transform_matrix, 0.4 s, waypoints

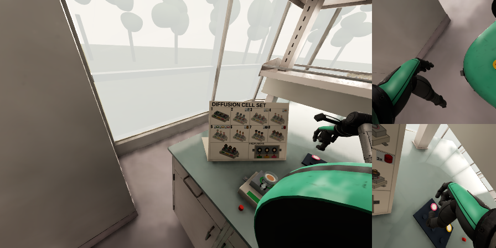R 161 -842 961, -2 0 -100, 48 -88 -1, 26, tips 16 19 107, 16 75 108, 6 44 74, -10 40 66, -22 40 59. L 131 312 419, -13 16 -98, -99 7 14, 96, tips 15 12 123, 21 -106 124, 4 -106 125, -13 -107 122, -28 -104 102. Base. Head -32 28. Camera 121 -48 1343, 70 -47 -54, -53 -85 5
right matrix: 0.876 0.483 -0.016 0.161 0.483 -0.876 0.000 -0.842 -0.014 -0.008 -1.000 0.961; gripper: 0.026; thumb: 0.016 0.019 0.107; index: 0.016 0.075 0.108; middle: 0.006 0.044 0.074; ring: -0.010 0.040 0.066; little: -0.022 0.040 0.059
left matrix: -0.087 -0.988 -0.131 0.131 -0.985 0.066 0.161 0.312 -0.151 0.143 -0.978 0.419; gripper: 0.096; thumb: 0.015 0.012 0.123; index: 0.021 -0.106 0.124; middle: 0.004 -0.106 0.125; ring: -0.013 -0.107 0.122; little: -0.028 -0.104 0.102
base: 0.000 0.000 0.000
head: -0.558 0.490

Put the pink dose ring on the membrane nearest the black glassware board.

right matrix: 0.999 0.043 0.000 0.130 0.043 -0.999 0.003 -0.910 0.000 -0.003 -1.000 0.896; index: 0.016 0.075 0.107
